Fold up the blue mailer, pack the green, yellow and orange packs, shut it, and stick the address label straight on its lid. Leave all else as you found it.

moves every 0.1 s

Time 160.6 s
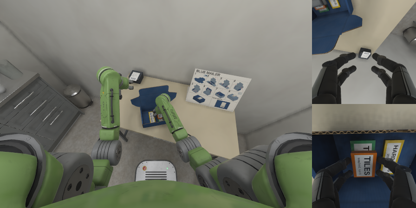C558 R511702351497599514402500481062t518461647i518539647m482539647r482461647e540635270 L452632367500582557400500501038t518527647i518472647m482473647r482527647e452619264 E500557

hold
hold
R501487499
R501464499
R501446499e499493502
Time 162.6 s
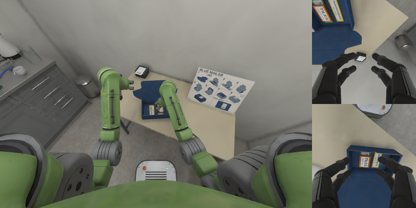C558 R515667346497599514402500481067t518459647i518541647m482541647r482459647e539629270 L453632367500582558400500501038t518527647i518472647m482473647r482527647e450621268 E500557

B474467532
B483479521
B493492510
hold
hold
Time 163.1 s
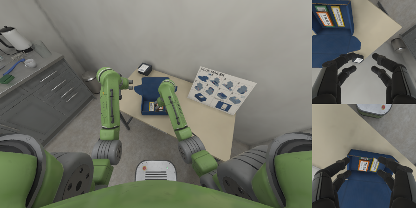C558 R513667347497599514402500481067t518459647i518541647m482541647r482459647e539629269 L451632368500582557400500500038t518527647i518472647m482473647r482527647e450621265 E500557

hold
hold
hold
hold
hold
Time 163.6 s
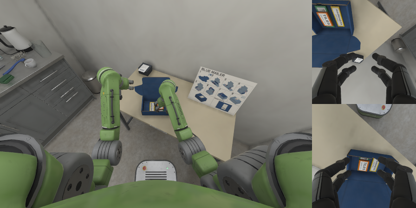C558 R514667346497599514402500481067t518459647i518541647m482541647r482459647e540629269 L452632367500582558400500501038t518527647i518472647m482473647r482527647e451620265 E500557

hold
hold
hold
R500502498 L500501498
R501508498e500509500 L501508497e500509500
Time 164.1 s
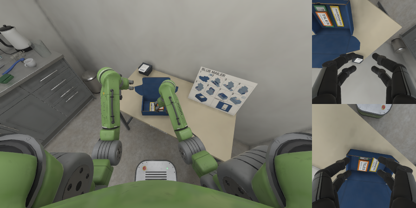C558 R515668346497599514402500481067t518459647i518541647m482541647r482459647e541629268 L452633367500582557400500500038t518527647i518472647m482473647r482527647e452620264 E500557

R501517498e500518501 L501517498e500518500
R501524499e500523501 L501524499e500524500
R500526500e500524500 L500526500e500524500
R500525500e500524500 L500525500e500524500
R500519499e500522501 L500519499e500522502
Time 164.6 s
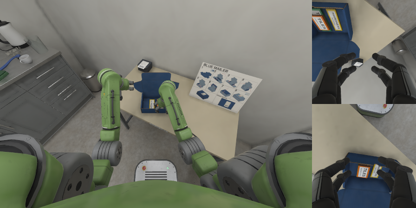C558 R515669346497599514402500481067t518459647i518541647m482541647r482459647e541628268 L452634367500582557400500500038t518527647i518472647m482473647r482527647e452620264 E500557

R500510499e499516502 L501510498e500516503
hold
hold
hold
hold
hold
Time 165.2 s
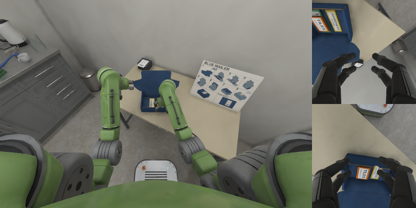C558 R515667346497599514402500481067t518459647i518541647m482541647r482459647e541629268 L452633367500582557400500501038t518527647i518472647m482473647r482527647e452621265 E500557

R525499513496507506500t500506500i500494500m500494500r500506500 L493502510492494488500t500498499i500503499m500503499r500497499
R551497527491515512500t500511500i500489500m500489500r500511500 L486504520484488476500t500493498i500510497m500510497r500490497
R564494536488520516500t500512500i500488500m500488500r500512500 L485503523480485470500t500498499i500503499m500503499r500496499
R563491537487521517500t500512500i500488500m500488500r500512500 L488503520479485471500t500494499i500509498m500509498r500491498
R561484535486523518500t500505499i500493499m500493499r500507499 L490501515478486471500t500502501i500497501m500497501r500503501
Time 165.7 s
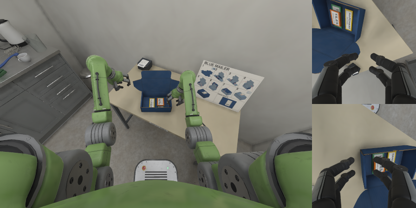C558 R537665359479598501403479508042t518472647i518530647m482530647r482470647e550621282 L448635375524590537409534477028t518522645i518479645m482479645r482521645e445608281 E500557

R558478531485526520500t500515496i500478494m500478494r500522494 L492500510477486472500
R549471525484528521500t500502500i500497500m500497500r500502500 L494500506476486473500i500495502m500495502
R540465520483528522500t500508498i500489497m500489497r500511497 L496501505475487474500r500503501
R527461516482528522500t500495502i500508503m500508503r500492503 L497501504475486474500e475480536
R515459514482528522500e531465521 L499500505474485475500e476492534
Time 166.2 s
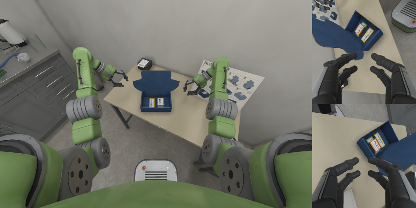C558 R558652371445583493428457555020t518481645i518517644m482517644r482483644e571598302 L446635379557581511437552442033t518524646i518475647m482476647r482524646e432591300 E500557

R500461516482528522500e522478515 L503500506474485476500
R487465519481527522500 L510498509475483477500
R471473526480526522500t500499500r500499500 L525494519476480478500
R458484531479525523500 L540493527477478478500
R447492530481523523500 L553492528481479479500
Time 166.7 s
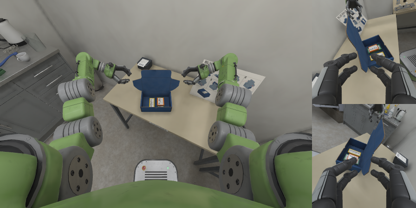C558 R549631385414550505487468594033t518476646i518524647m482524647r482476647e577587310 L456631387587549503486530406033t518524646i518475647m482476647r482524647e426582314 E500557

R442496525484519522500 L558495522485482480500
R445498513491513518500 L553497510492488483500
R455500502500507513500 L542499501500493487500
R473503495513502505500 L525501496514498494500
R490504495524499500500 L509503495525501500500
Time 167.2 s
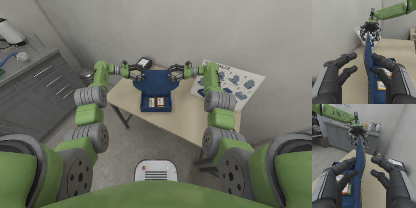C559 R526630392405526519513477596033t518476646i518524647m482524647r482476647e567596306 L479630393595526516510523403033t518524646i518475647m482476647r482524647e436592310 E500557

R500505496530498497500 L501504496530502503500
R502505496531497496500 L499505496531503504500
R502504490533494493500 L498504490533506506500
R502504483535492492500 L497503483536508507500
R502506480538491491500 L497505480538509508500
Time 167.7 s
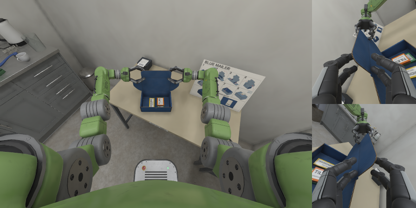C559 R526632389406523525501427569035t518476646i518527647m482524647r482475647e566608298 L479632390595523522498573431034t518524646i518475647m482476647r482526647e437604301 E500557

R502509480540490490500 L497510481540510509500
R501514485541490489500i500496499 L497515485541510510500r500498499
R501519490540490489500i500494499 L498519490540510510500i500505499r500497499
R501520496535491491500i500492498 L499519496536509509500
R501518499530492492500i500491498 L500518500531508508500i500508498
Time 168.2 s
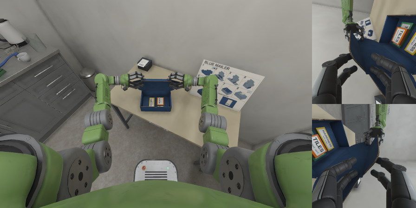C558 R527639383406522525478402505038t518476646i518530648m482524647r482476647e565617294 L477639384595523522478597496038t518524646i518471648m482476647r482523646e437614297 E500557

R500516502528493492500i500490498 L500515502528507507500i500509498
R500513502526494493500i500489498 L500512502526506506500i500509498r500501501
R500508501517496495500i500490498 L500508501517504504500r500502501
R503503499i500492498r500497501 L497503499506502503500i500506498r500503501
R521493496501497495500 L480492496501503505500r500503501
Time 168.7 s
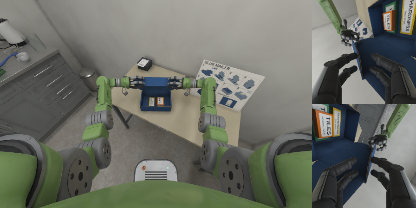C558 R527644383406522525470410469031t518476646i518523646m482524647r482477646e565619294 L477644385595523522471590532031t518524646i518477646m482476647r482523646e437616297 E500557

R538483494501494489500r500497500 L462483494502505510500i500503499r500503501
R538479497510488482500r500499500 L463479497510511518500r500501500
R526482502518483477500i500501500 L474481502518517523500i500499501
R518483505522480474500i500505501 L482482505523521525500i500496502
R515484506524478474500 L486485506524522526500i500496501
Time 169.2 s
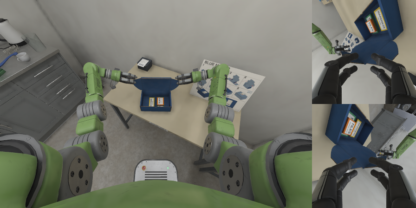C558 R542637383413548513454432443029t518476646i518520645m482524647r482475647e571608301 L462636384587548510456568559030t518524646i518478646m482476647r482525647e431605304 E500557

R511488506524476476500i500504501r500501500 L490489507524523524500
R507492508523475478500 L493491508524526522500
R503496510522473480500 L497496510523528520500
R501500512521471481500 L499499512522529518500
R499501513521470481500 L501501512521529518500
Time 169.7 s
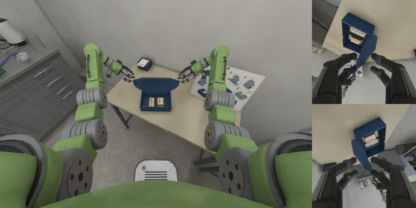C558 R547634387432573503469476408032t518476646i518524646m482524647r482476647e569597312 L458634389568573501472524593033t518524646i518476646m482476647r482525647e434594314 E500557

R498501511520472483500 L501501511520528517500
R499500506513482489500 L501500506513518511500
R500499500 L501499500506507504500
L500499497
hold
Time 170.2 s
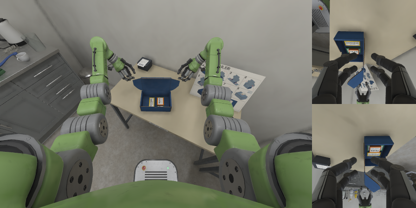C559 R547635391447585501499501400032t518476646i518524646m482524647r482476647e565594315 L458635393553585500502498600033t518524646i518476646m482476647r482525647e438592317 E500557

hold
hold
R500500497501500500500
hold
hold
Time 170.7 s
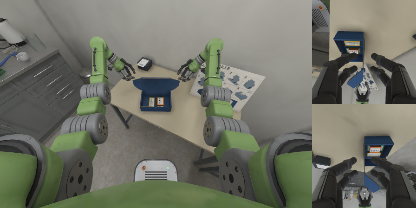C559 R547636391447585502499501400032t518476646i518524646m482524647r482476647e565595314 L458635393553585500502499600033t518524646i518476646m482476647r482525647e438592317 E500557

R500498497
hold
hold
R492510498501500500500t500505500i500496500m500495500r500505500 L507510499501502500500t500496500i500504500m500505500r500495500
R485521498502499500500 L514522501503504500500
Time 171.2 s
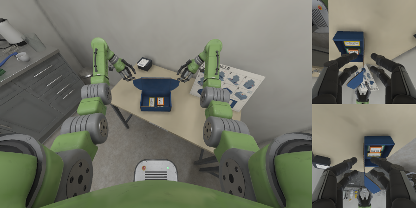C558 R545639391447585503499502400028t518478646i518522646m482522647r482478647e565596314 L460638394553585500504498600029t518522646i518477646m482478647r482523647e438593317 E500557

R481528498502499500500i500496500m500495500r500505500 L518528500502504500500t500496500i500504500m500505500r500495500
R484525499t500503499i500496499m500495498r500505498 L517524500i500504499m500505499r500496499
R490516498t500508498i500488497m500487496r500513496 L510515498t500491497i500513496m500514495r500487495
R496505498t500501500i500499500m500498500r500502500 Lt500499500i500502500m500503499r500497499
Rt500504499i500494498m500494498r500506498 Lt500494499i500508498m500508498r500491498
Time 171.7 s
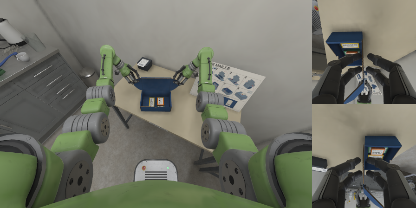C559 R539648391447585503499504400014t518484645i518515645m482513645r482487645e561602312 L465647394553585500506496600014t518516645i518486645m482488644r482513644e442596317 E500557

Rt500496501i500505502m500506502r500494502 L500498497t500504502i500495503m500493503r500506503
Rt500497501 Lt500503501i500496502m500494502
Rr500494502 Lm500493502
R501498498
hold
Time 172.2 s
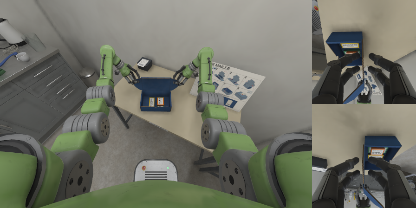C559 R540647391447585503499504400021t518482646i518518647m482518646r482482646e561602312 L465647394553585500506496600020t518519646i518482647m482482647r482518647e442596317 E500557

R500498498 Li500499500
hold
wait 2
R500499497500502500500t500505500i500495500m500495500r500505500 L501499497500497500500t500495500i500506500m500505500r500495500
R500499496500505500500 L501499496500494500500
R500499494500510500500t500505500i500495500r500505500 L500499493500491500500t500495500m500505500r500494500
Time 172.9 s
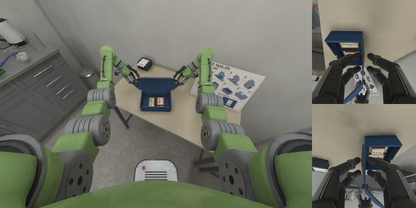C559 R540647391447585506494504400013t518486646i518515647m482514647r482485647e561604311 L465647394553585503500496600012t518514646i518486647m482486647r482514647e442599315 E500557

R499498492500515501500t500505500i500495500m500495500r500505500 L500499491501486500500t500495500i500506500m500505500r500494500
R498499489500521501500t500505500i500495500m500495500r500505500 L501499489501479499500t500495500i500506500m500505500r500494500
R497499487500528501500t501500500i500495500m500495500r500505500 L503499487500472498500t500495500i500506500m500505500r500494500
R494500486500535501500t500498500i500494500m500495500r500505500 L505499485500465498500t500501500i500506500m500501500r500494500
R492500485501539502500i500494500m500500499r500505500 L508499484500460498500t500497499i500504498m500505498r500496498
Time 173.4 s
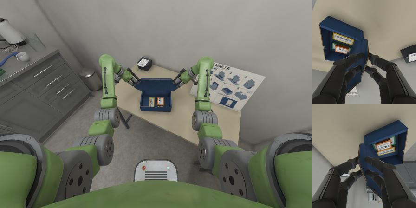C559 R538647386455584531448504415007t519484648i518508647m482510647r482492647e558619297 L466647389547584528454496589003t519513648i518494647m482488648r482506647e444616300 E500557

R489500486501542502500t500505499i500498499m500497499r500502499 L510500485500458498500t500492496i500508495m500511495r500492495
R487500487500543502500t500511497i500494497m500492497r500506497 L513500487500457498500t500486494i500512493m500516493r500488493
R485500490500543502500t500515494i500490494m500486494r500510494 L515500490500457498500t500486494
R484500493500542502500t500514494i500489494m500484493r500513494 L516500492500458498500t500488495
R484500495501538502500t500511495r500513494 L515500493502461497500
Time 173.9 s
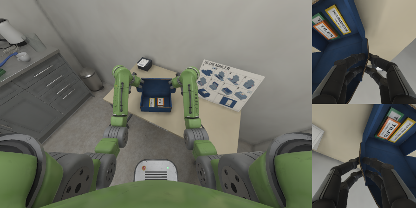C558 R533647382487583554403501474000t519489646i518503645m482508646r482493646e548630280 L471647384517583553405498532000t519511647i518497644m482491646r482506646e454629283 E500557

R485500494503534502500 L515501494504465497500m500513494
R486502491507528502500m500487494 L513502492507471497500
R488504488511523502500i500490495 L511505488510477497500
R491509483517514502500 L507510482516486498500
R495514477522506501500 L504514477522494499500
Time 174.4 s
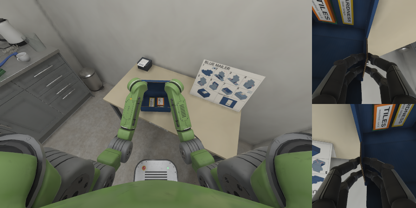C558 R529649378508573568401498514000t519489646i518503645m482507646r482493646e543635267 L475649380496573568400502492000t519510646i518496645m482492646r482507646e459635269 E500557

R497519474526501500500 L501520474527498499500m500510495
R498523475528500499500 L500523475529500499500
R498524479527499498500 L500524479527501500500r500486493
R498523484524499498500 L501523484523501501500
R498518489517499499500 L502518489517501501500
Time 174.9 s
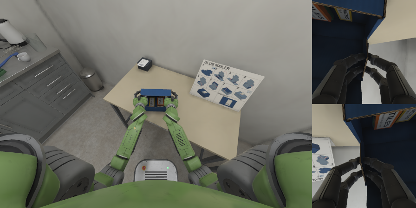C558 R529657368510536593401493514000t519489646i518503645m482507646r482493646e551644240 L475657370495536593401508492000t519510646i518496645m482492646r482506646e451644241 E500557

R498514493511499500500t500509496m500488494r500514493 L502513493511501500500
R498508497 L502508497506501500500i500511495r500487494
R498504499502499499500 L502504499
hold
hold
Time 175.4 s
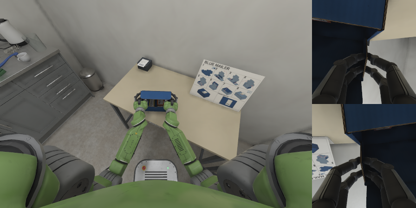C558 R528660366509526596401491512000t519489646i518503645m482507646r482493646e553644235 L475660368496526596401509494000t519510646i518496645m482492646r482507646e449644236 E500557

R499502500t500507497i500492496m500492496r500510495
Rt500502499i500497499m500497499r500504499
R498503499t500499500i500501500m500501500r500499500
Rt500499500i500501500m500501500r500499500
R499504499t500499500i500502500m500502500r500499500
R500503496t500498499i500503500m500503500r500499499
R502503480498498499500t500495499i500508500m500507500r500494499
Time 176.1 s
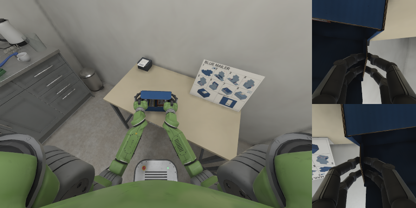C558 R528661365509526596401492512004t519485647i518506645m482509646r482489647e554644234 L475660368496526596401509494000t519510646i518496645m482492646r482507646e449644236 E500557

R506504465497496499500t500489499i500515501m500513500r500487499
R514504469495493498500t500483500i500520502m500517501r500481500
R521501485494491497500t500483500i500522501m500519500r500481500
R524499496494491497500t500484500i500521500m500520500r500482500
R523499499494491497500t500485500i500520500m500519500r500483500
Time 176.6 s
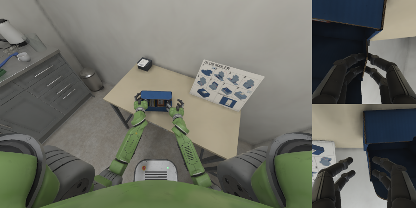C558 R535662354499535594400496500051t519464646i518531646m482531646r482467646e556641221 L475660368496526596401508494000t519510646i518496645m482492646r482506646e449644236 E500557

R521499500494491497500t500491500m500514500
R521497501494489497500
R520492502493485496500e484504512
R518487503493481496500e486506524
R513479505492477496500e494505538
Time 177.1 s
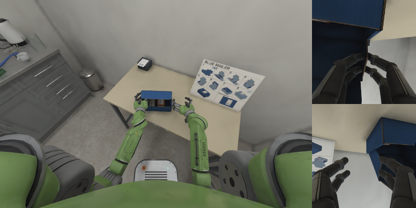C558 R545660355483545588402500481073t519455646i518544647m482545646r482455646e548641225 L475659368496526596401508494000t519510646i518496645m482492646r482506646e449645236 E500557

R509473507492473496500e504502552 Lt500489495i500512494m500510496
R507470509491471495500
R505470509491469494500
R496469510491466493500
R482470512491463492500
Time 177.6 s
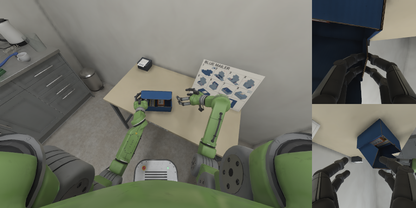C558 R548645358446560559427503431073t519455646i518544647m482545646r482455646e555639255 L475660368496527596401508494000t519510646i518496645m482491646r482506646e449644236 E500557

R462476513493462490500
R445483513496464490500
R435487512497466490500
R432489510497468490500
R433494509493474488500
